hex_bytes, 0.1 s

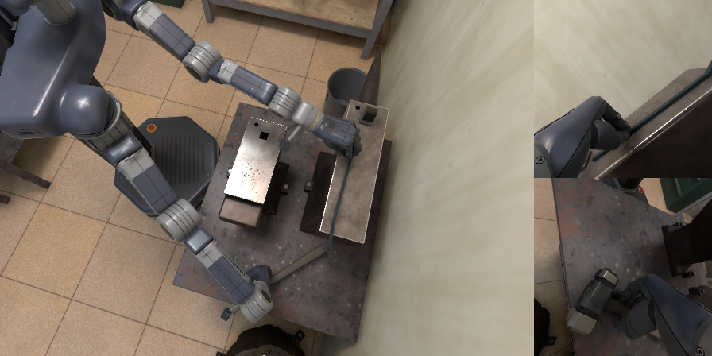R -15 1107 -7, 32 92 -23, -36 34 87, 21, tips 15 28 124, 21 62 124, 4 66 125, -13 68 122, -27 63 109. L 230 798 340, 50 84 -22, -76 55 35, 0, tips 14 -42 124, 21 -50 126, 4 -52 125, -12 -46 121, -28 -49 109. Camera 1646, 0 95 32, 100 0 0

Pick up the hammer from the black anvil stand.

80080080080782D85BEFD800800800800800800800800800800800800800800800800800800800800800FFF800800800800800800800800800800800800800800800
